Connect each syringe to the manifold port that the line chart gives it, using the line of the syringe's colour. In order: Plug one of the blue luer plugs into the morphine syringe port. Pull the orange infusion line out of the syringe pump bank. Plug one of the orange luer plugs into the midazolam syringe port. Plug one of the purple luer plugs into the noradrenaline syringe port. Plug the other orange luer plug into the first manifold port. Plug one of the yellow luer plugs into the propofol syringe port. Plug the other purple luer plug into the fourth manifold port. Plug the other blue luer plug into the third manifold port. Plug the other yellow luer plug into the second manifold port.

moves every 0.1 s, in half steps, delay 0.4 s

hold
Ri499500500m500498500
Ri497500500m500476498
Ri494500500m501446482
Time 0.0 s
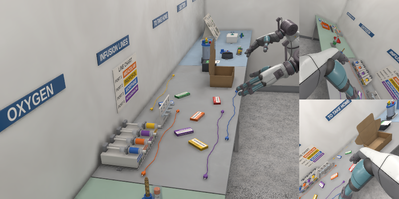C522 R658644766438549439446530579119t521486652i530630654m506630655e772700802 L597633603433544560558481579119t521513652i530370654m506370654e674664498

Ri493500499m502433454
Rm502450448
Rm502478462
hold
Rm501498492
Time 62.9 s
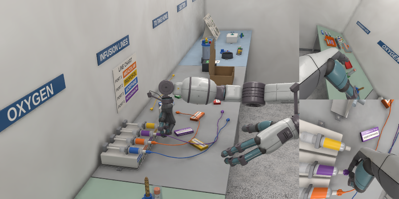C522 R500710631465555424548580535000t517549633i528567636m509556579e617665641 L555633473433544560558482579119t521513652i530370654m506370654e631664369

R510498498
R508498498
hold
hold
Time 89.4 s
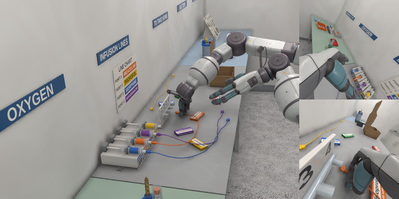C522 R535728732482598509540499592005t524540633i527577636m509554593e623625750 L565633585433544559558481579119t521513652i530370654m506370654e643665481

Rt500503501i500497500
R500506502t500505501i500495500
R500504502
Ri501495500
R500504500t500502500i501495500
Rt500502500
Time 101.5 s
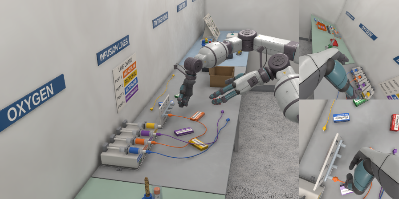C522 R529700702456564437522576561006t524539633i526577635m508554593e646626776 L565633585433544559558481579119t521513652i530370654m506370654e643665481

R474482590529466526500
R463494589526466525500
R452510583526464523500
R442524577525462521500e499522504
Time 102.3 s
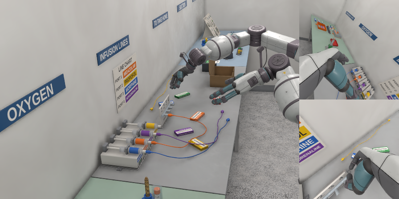C522 R521689743456575451461534586006t524539633i526577635m508554593e663624787 L565633585433544559558481579119t521513652i530370654m506370654e642665481

R434538544527462502500e444530462
R439540539530462497500e436536453
R445546529533464492500
R452546521535468490500
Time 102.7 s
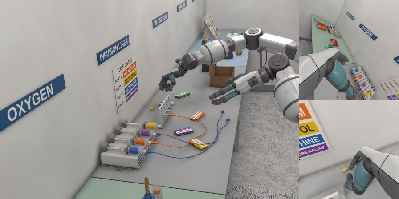C522 R507697756464581454434512574006t524539633i526577635m508554593e657628784 L565633585433544559558481580119t521513652i530370654m506370654e642665481

R470548511530472489500
R482544504526478488500
R492538500519486492500
R495532497511492495500
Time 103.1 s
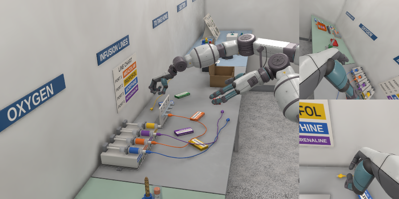C522 R495706765479591464415501552006t524539633i526577635m508554593e644635774 L565633585433544559558482580119t521513652i530370654m506370654e643664481

R500520500
R500508498
hold
hold
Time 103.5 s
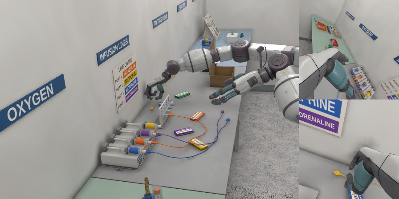C522 R491716767492597479407500536006t524539633i526577635m508554593e634641765 L565633585433544559558481580119t521513652i530370654m506370654e643664481

R497506495501498504500
R491512488502494508500
R487526478503488514500
R483534473506484519500
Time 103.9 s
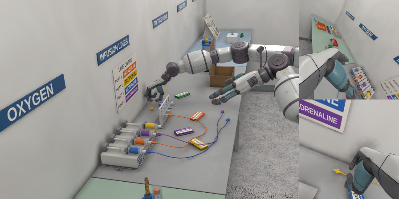C522 R491718767493598481406500535006t524539633i526577635m508554593e633642764 L565633585433544559558481580119t521513652i530370654m506370654e643664481

R490532482506488515500
R496520493502494510500
R500516498
R500516500
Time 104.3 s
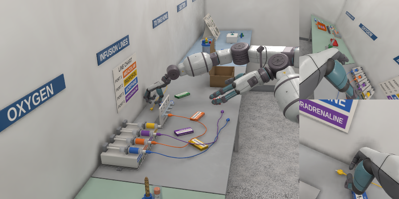C522 R489722764487598482405492529006t524539633i526577635m508554593e633645764 L565633585433544559558481579119t521513652i530370654m506370654e643664481

R500510500
R500508500
hold
hold
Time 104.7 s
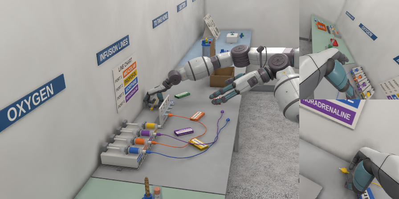C522 R487727762481597484404486524006t524539633i526577635m508554593e634649765 L565633585433544559558481579119t521513652i530370654m506370654e643664481

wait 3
R500504500
hold
hold
Rt500503500i500496500
Rt500504500i500495500
Ri501495500
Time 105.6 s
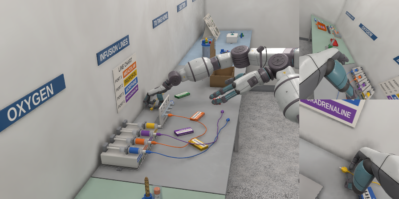C522 R488728762481597484404486524005t524540633i526577635m508554593e634650764 L565633585433544559558481579119t521513652i530370654m506370654e643664481

Rt500503500i501495500
Rt500502501i501495500
Rt500502501i500495500
Rt500503501i500495500
Rt500504500i500496500
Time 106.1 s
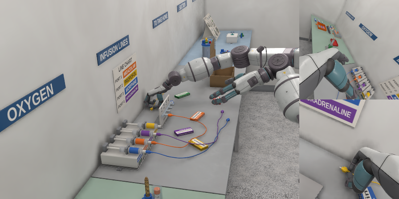C522 R488728762481597484404486524000t524544633i527572636m508554593e634650764 L565633585433544559558481579119t521513652i530370654m506370654e643664481

Rt500504500i500500499
Rt500501499i500497499
Rt500503498i501495498m500500498
Ri501494498m500499496
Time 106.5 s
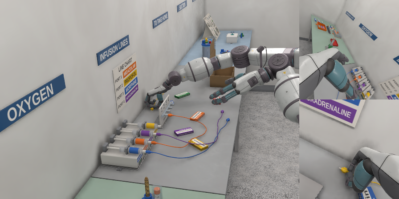C522 R488728762481597484404486525000t524546634i527567636m508554593e634650764 L565633585433544559558481579119t521513652i530370654m506370654e643664481

hold
R500492500m500500496
R500476500t501504498i501495497m500500496
R502452501496504501500t501505497i501495497m500500496
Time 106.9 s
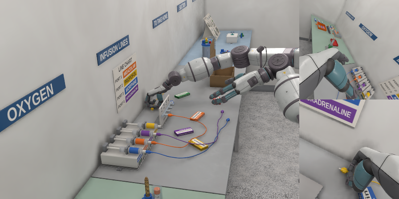C522 R488728762481597484404486525000t524547633i528566636m508554592e634650764 L565633585433544559558481579119t521513652i530370654m506370654e643664481

R507428503489508505500t501504498i501496498m500500496
R518410506483512508500t500503499i500497499
R532396507481516508500m500501498
R543390509479520507500
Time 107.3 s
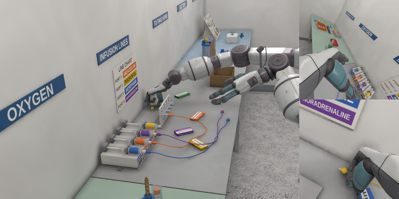C522 R488725762481597483404486525000t524547634i528566636m508554587e634649765 L565633585433544559558481579119t521513652i530370654m506370654e643664481

R547390508479520505500i501497498e565440551
R549392507479518505500t501504498i501496498e562444545
R547390508481518505500t501505497i501496497m500500499
R551392509482518502500i501495497m500500497
